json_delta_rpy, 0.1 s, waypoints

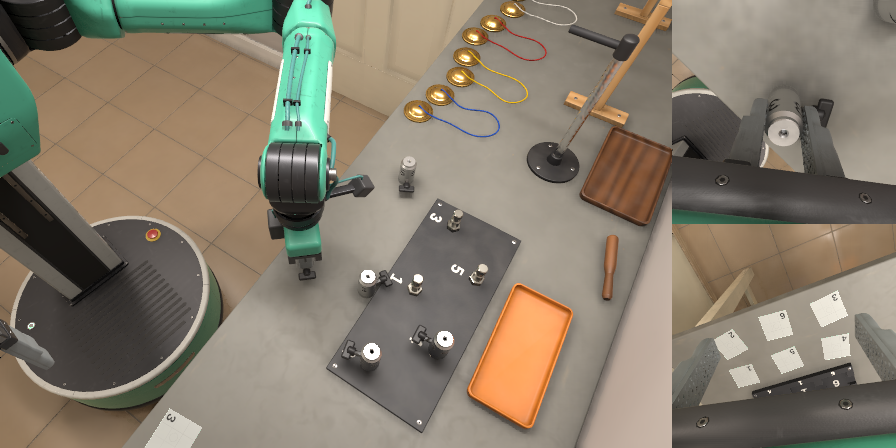R 551 -76 240, 0 0 -100, 0 100 0, 110. L 570 309 41, -1 0 -100, 79 -61 -1, 27. Camera 845 105 694, -36 36 -86, 72 70 -1

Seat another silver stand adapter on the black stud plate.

{"right": {"position": {"x": 0.4, "y": -0.2, "z": 0.3}}, "left": {"position": {"x": 1.3, "y": 2.5, "z": 35.0}, "rotation": {"roll": -0.1, "pitch": -0.2, "yaw": 0.7}, "grip": 0.00}}
